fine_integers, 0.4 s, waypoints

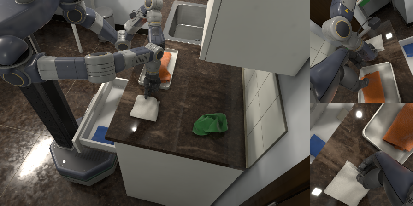R 489 9 940, 1 -72 -69, 0 69 -72, 0, tips 15 41 123, 23 56 125, 6 55 124, -10 43 56, -22 42 51. L 477 179 1064, 3 -9 -100, -36 93 -9, 34, tips 15 -22 124, 24 -71 125, 7 -71 125, -10 -40 66, -21 -39 59. Base. Camera 658 -655 1761, -11 61 -79, 97 23 3
48864,873,94004,-94,28851,-12295,0,1548,4132,12262,2305,5582,12506,601,5495,12384,-1013,4308,5611,-2176,4204,5108,47661,17912,106370,-5681,30743,-1393,3367,1520,-2243,12391,2415,-7107,12530,678,-7115,12503,-979,-3992,6591,-2117,-3893,5950,0,0,0

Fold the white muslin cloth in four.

48834,1648,94044,-146,28897,-12148,0,1549,4031,12263,2305,5632,12456,606,5648,12438,-1013,4008,6111,-2126,4054,5458,47665,17872,106378,-5814,30660,-1497,3307,1532,-2218,12394,2410,-7021,12526,673,-7029,12497,-984,-3984,6582,-2133,-3939,5908,21,-1,-3
